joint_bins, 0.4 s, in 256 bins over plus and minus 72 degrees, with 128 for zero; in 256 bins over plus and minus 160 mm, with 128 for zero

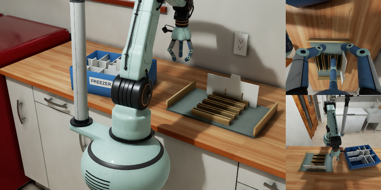R joints -11 16 98 0 62 40, 468 92 201, -1 1 -100, 88 -48 -2, 46, tips 0 -31 147, 27 15 147, -27 15 147. Torso joints 311. Base. Camera -988 -792 882, 71 54 -46, 60 -80 -2

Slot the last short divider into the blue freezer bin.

151 135 117 129 132 75 82 128 128 128 128 128 128 128 128 128 128 128 128 128
